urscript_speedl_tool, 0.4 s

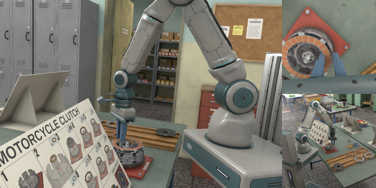R -52 326 878, -1 100 1, -53 -1 85, 18. Base. Camera 415, 1 17 98, 100 -8 0

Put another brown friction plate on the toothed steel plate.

speedl(in_tool([-0.001, 0.001, 0.021, 0.00, 0.00, 0.02]), a=5)
rq_move(178)
set_base([0.000, 0.000, 0.000])
